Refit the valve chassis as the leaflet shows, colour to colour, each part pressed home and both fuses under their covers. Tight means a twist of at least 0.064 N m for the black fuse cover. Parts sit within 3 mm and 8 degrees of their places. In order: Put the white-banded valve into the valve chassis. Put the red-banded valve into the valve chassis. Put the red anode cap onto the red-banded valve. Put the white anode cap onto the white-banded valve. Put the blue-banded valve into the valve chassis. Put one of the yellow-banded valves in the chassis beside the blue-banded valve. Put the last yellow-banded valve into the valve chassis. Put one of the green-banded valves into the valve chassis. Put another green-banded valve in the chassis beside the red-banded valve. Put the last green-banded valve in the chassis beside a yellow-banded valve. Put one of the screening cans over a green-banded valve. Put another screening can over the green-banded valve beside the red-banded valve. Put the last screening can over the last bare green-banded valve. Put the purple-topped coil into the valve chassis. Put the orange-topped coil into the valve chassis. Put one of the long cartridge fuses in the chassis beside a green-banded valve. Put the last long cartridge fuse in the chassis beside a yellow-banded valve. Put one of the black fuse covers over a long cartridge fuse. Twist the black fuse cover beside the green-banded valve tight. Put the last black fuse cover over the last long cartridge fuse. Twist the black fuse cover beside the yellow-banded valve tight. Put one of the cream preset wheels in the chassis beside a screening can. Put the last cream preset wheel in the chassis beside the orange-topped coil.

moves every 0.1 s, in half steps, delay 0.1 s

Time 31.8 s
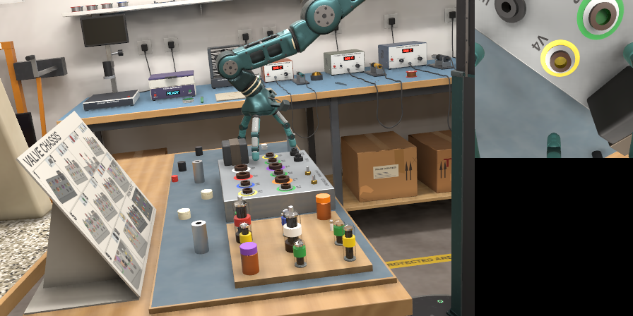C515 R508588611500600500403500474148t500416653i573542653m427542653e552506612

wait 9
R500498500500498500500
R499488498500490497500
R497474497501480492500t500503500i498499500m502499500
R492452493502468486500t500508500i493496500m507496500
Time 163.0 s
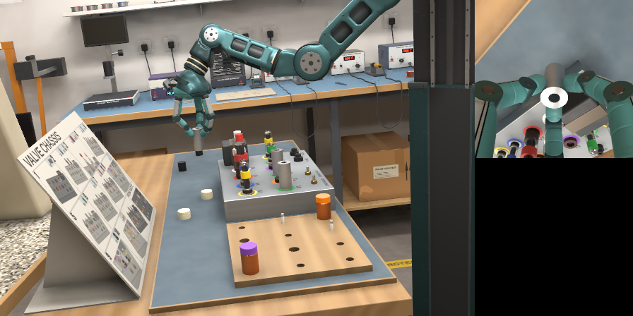C515 R467569602499600500593501537021t500482652i516509651m483510652e544532591

R567456484499514498500
R582478480499516498500
R591494478500518497500
R596500476500516497500
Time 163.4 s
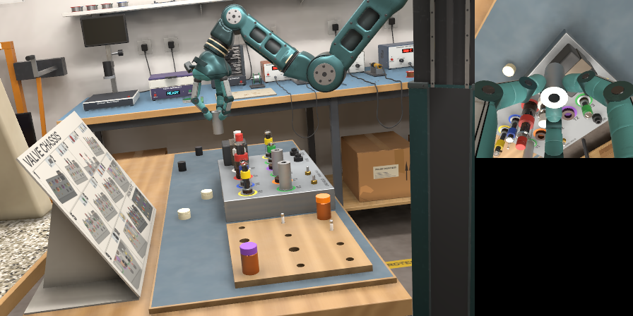C515 R482560598499600500597501526021t500482652i516509651m483510652e551539589

R599502477500516497500
R599504477500516497500
R589510480499514498500
R576516483499510498500
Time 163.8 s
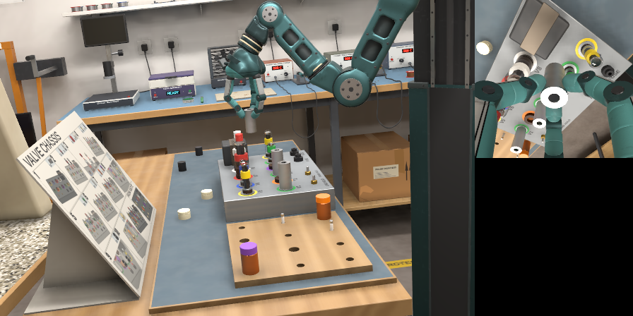C515 R503560593499600501599501514021t500482652i516509651m483510652e565549584

R550522488500506497500
R523524494500504497500
R506516498
R500506500
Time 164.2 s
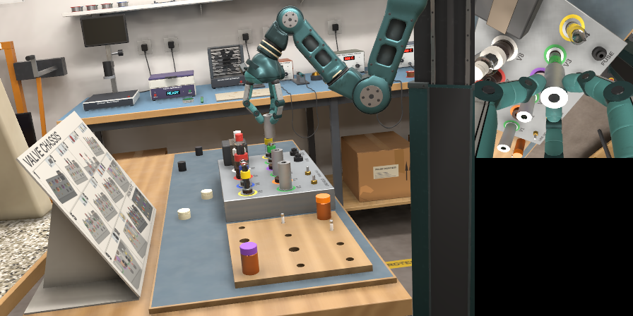C515 R513564591499600500600501509021t500482652i516509651m483510652e576554581

hold
hold
R501506502
R501514502499500498500
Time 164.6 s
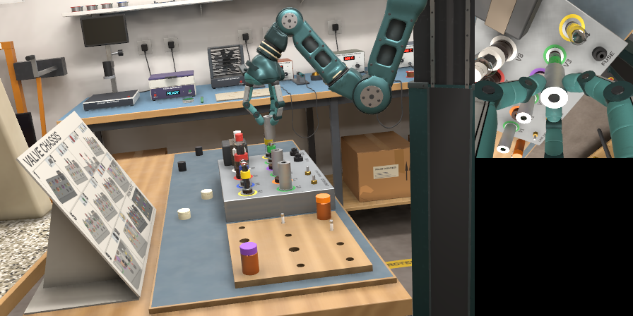C515 R513565591500600500600500509021t500482652i516509651m483510652e576554581

R500522500
R500528500
R502532499
R502532499
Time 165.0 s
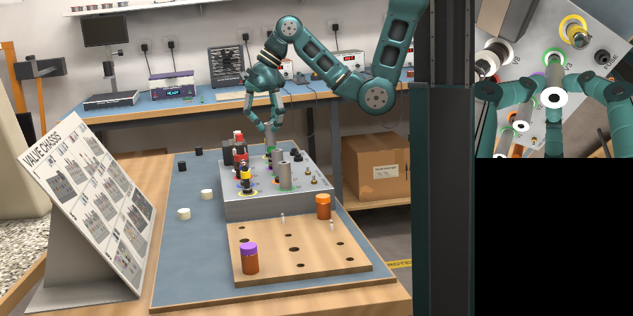C515 R513571591501600500600499509021t500482652i516509651m483510652e579555581

R502532499
R500530500
R500528500
R500526500i479488488m522486486
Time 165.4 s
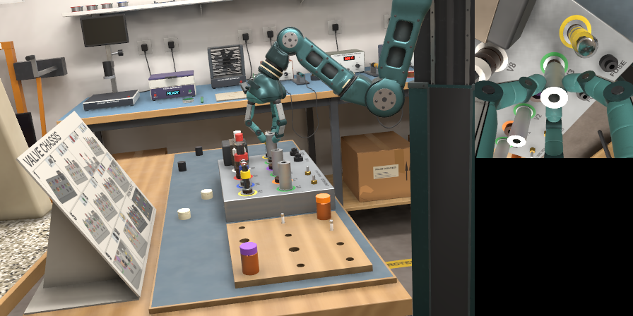C515 R513577591501600500600500509021t500482652i516509651m483510652e583556579

R500522500m522486486
R502522499m522486486
R500528500m522486486
R497532500i478487487
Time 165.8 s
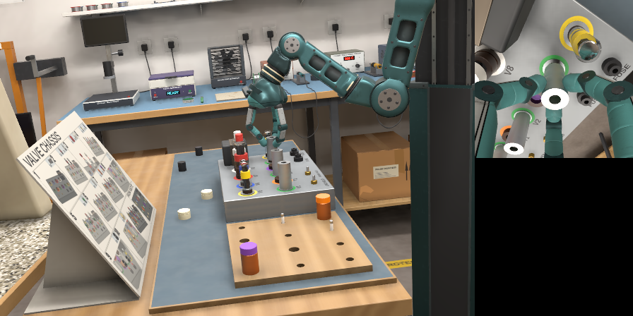C515 R513580591499600500600501509021t500482651i517510651m483510651e585556579

R498524501
R503522500
hold
R502522499500500497500
